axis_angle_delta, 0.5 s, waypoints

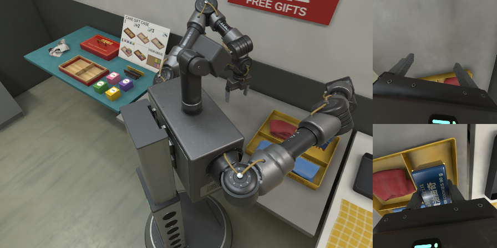R 674 -126 98, 0 -1 -100, 45 -89 0, 56. L 420 241 162, 0 0 -100, 100 0 0, 100. Base. Camera -186 -491 979, 27 62 -74, 90 -44 -4

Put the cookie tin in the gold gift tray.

right position: -0.2 0.0 -5.4; rotation: -0.09 0.30 -0.95 0.6; gripper: 4.6
left position: 0.0 0.0 0.0
